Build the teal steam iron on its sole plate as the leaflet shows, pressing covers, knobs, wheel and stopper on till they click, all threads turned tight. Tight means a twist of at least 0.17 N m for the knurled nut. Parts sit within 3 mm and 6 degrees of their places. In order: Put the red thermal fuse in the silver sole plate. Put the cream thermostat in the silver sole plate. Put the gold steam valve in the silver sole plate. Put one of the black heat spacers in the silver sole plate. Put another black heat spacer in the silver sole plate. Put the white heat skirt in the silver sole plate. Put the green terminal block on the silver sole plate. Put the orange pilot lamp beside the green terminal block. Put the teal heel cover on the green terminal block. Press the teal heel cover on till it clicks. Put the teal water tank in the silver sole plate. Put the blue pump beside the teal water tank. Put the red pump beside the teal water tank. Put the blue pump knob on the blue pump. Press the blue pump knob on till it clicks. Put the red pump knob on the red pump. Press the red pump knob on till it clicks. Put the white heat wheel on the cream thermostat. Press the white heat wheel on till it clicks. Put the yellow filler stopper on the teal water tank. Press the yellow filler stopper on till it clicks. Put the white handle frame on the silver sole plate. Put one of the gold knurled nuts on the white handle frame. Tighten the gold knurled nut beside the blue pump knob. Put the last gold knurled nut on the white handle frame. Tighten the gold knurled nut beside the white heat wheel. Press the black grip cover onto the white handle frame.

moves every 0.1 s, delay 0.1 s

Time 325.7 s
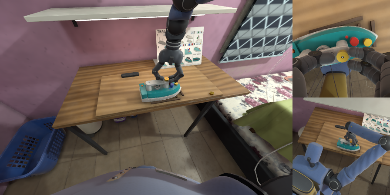C548 R528587362500600500600500497026t500476658i515523660m485524661e620458316 E503548

R499499499501450500500m500498499e496493495
R499499499501450500500
R499499499500450500500m500499499
R499499499500450500500t500503499i500498499m500497499e496494495
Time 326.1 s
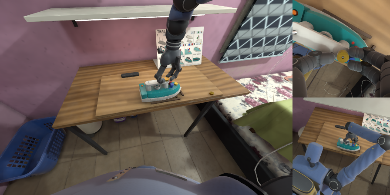C548 R529587362500600500576500565026t500476658i515523660m485525661e618455314 E503548

R499499499500451500500t500506498i500495498m500494498
R498498498501464500500t500507497i500494498m500493497
R499498499501484500500t500507497i500494498m500492497
R498499499500496500500i500494497m500492496
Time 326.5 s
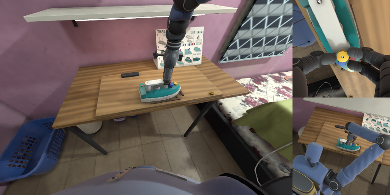C548 R529587362500600500520500598019t500480657i515520659m485524660e617452312 E503548

Rt500505498i500493497m500491496
R497498499500512500500
R496498499500532500500e503505504
R497499499500546500500e503506505
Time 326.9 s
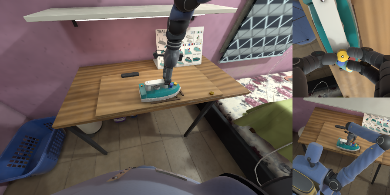C548 R529587362500600500528500596016t500481657i515520659m485519658e617453312 E503548

R497499500500550500500t500506498i500491497m500496500
R498499500500550500500
R499499501500549500500t500507497i500490496m500498500e505509506
R499499501499550500500t500508497i500489496m500498500
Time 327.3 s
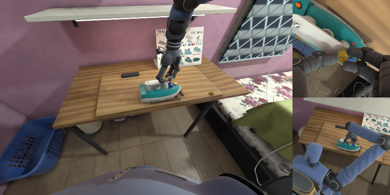C548 R528587362500600500584500554012t500482657i515519660m485514657e619456314 E503548

R499500501499550500500
R500500501500550500500i500489495m500498499e505509506
R500500501500550499500
R500500501499550500500e505509505
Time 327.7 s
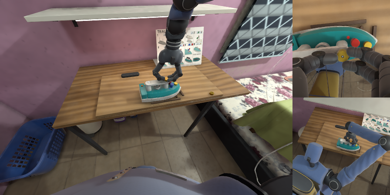C548 R528586362500600500600500494012t500482658i515519660m485513657e620458316 E503548

R501500501499550500500
R502500500500550500500
R502500500500550500500e507509505
R502500500500550500500
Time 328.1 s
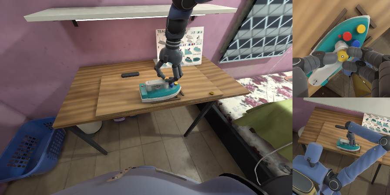C548 R528586363500600500565500424012t500482658i515519661m485513657e623462318 E503548

R502500500499550500500e506508504
R502500499499550500500
R502500499500550500500
R502500498500550500500e507509503
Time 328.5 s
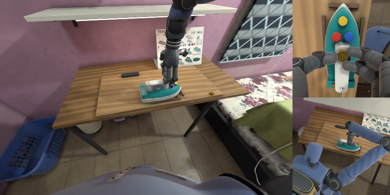C548 R529586363500600500499500400012t500482658i515519661m485513657e624465320 E503548

R502500498500551500500
R502500498500550500500e506509503
R501500498499550500500
R501500497499550500500e506508504
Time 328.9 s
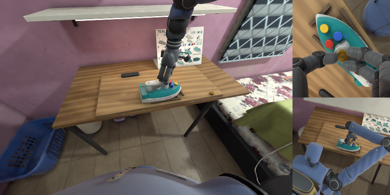C548 R529586363500600500434500425012t500482658i515519661m485513657e626467321 E503548

R500500497500550500500
R500500497500541500500
R499500497500522500500
R499500498500507500500
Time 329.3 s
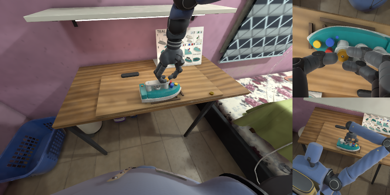C548 R529587363500600500402500478012t500482658i515519661m485513657e627470323 E503548

hold
hold
R499500498500520500500t500510495i500486493m500496499e502502500
R499500497500539500500t500516491i500481489m500491496
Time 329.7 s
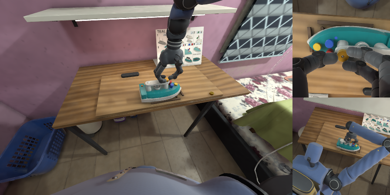C548 R529587363500600500402500483012t500482658i515519661m485513657e627470323 E503548

R499500497500548500500t500519489i500479488m500490495e504507502
R499500498500549500500t500520489m500489495
R499500498500549500500i500478487e504508504
R498500498500549500500m500489494
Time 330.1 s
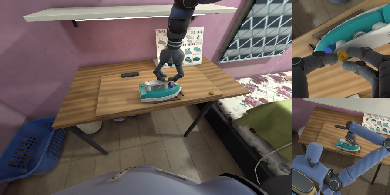C548 R529586362500600500408500540011t500482658i515519661m485513658e628472323 E503548

R497500499500549500500e503507504
R497500499500546500500
R497500499500530500500
hold
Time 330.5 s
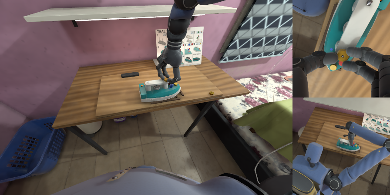C548 R529586362500600500454500589011t500482658i515519661m485513658e629474325 E503548

hold
hold
Rt500510495i500489494m500494497
Rt500499500i500499500m500499500
Rt500498500i500502500m500501500
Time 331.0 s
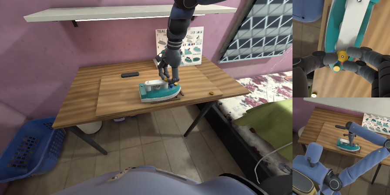C548 R529586362500600500462500593012t500482658i515519661m485513658e629475325 E503548

Rt500497500i500503500m500503500
Rt500497500i500505500m500505500
Rt500494501i500506500m500508501
Rt500495500i500503499m500507501
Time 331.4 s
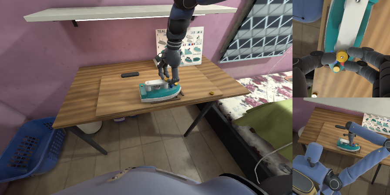C548 R529587362500600500463500593021t500477658i515523661m485518658e629475325 E503548

R500499499500501500500m500506501
Rt500499500m500503501
R499499499m500502501
Rt500501500
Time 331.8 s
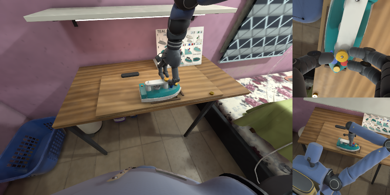C548 R529587362500600500464500593027t500474658i515524660m485524660e629475325 E503548

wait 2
R505488499500495499500e503489489
R514478499500489499500e506475473
R529479498500478500500e519480465
R543488498500469500500e532495466
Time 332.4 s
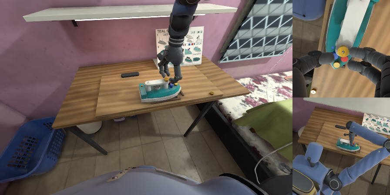C548 R534581362501600500454500589027t500475658i515524660m485524660e632467316 E503548

R550494500500464500500e537505469
R550497500500464499500e535508471
R548498499500464499500e532509472
R548498499501463498500e531510472
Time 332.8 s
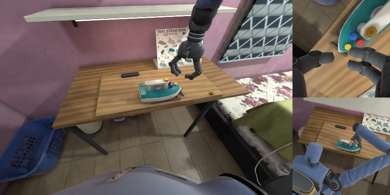C548 R552579362499600500420500559027t500475658i515524660m485524660e644469306 E503548

R549498499501463498500e529511472
R549499499500464498500e528512472
R548498499500465499500e526512472
R548498499500465499500e524512473
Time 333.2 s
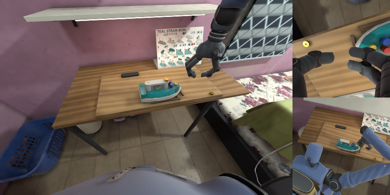C548 R573579361500600500400500510027t500475658i515524660m485524660e657474293 E503548

R547498499500465498500e523513475
R548499500501465498500e521514476
R545509500501466498500e521518479
R542524499500469498500e520522485
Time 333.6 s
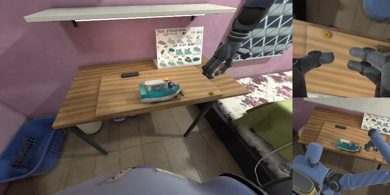C548 R596579361500600500411500453027t500475658i515524660m485524660e669481279 E503548

R529537499500479498500
R513545500500490499500
R502541500
R499529499
